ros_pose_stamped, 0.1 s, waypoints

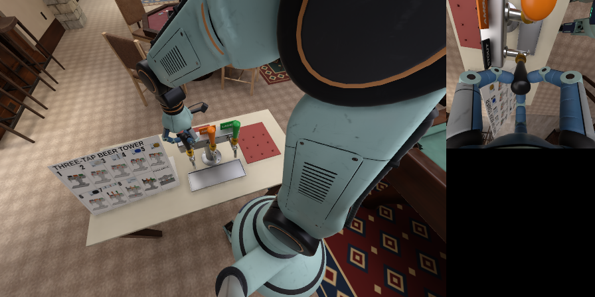R 374 143 343, 0 0 -100, -84 54 0, 26, tips 0 -21 132, 19 10 132, -18 11 132. Base. Camera 29 176 788, 46 -26 -85, -49 -87 0
pose: {position: {x: 0.3745, y: 0.1432, z: 0.3426}, orientation: {x: -0.477, y: 0.879, z: 0.001, w: 0.002}}
gripper: {position: 0.0261}
thumb: {thumb_x: 0.0000, thumb_y: -0.0209, thumb_z: 0.1318}
index: {index_x: 0.0186, index_y: 0.0096, index_z: 0.1324}
middle: {middle_x: -0.0184, middle_y: 0.0109, middle_z: 0.1322}
base: {forward: 0.0000, left: 0.0000, turn_left: 0.000}

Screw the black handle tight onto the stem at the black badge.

pose: {position: {x: 0.3747, y: 0.1432, z: 0.3426}, orientation: {x: -0.250, y: 0.968, z: 0.004, w: -0.001}}
gripper: {position: 0.0114}
thumb: {thumb_x: 0.0000, thumb_y: -0.0187, thumb_z: 0.1304}
index: {index_x: 0.0106, index_y: 0.0066, index_z: 0.1284}
middle: {middle_x: -0.0114, middle_y: 0.0059, middle_z: 0.1282}
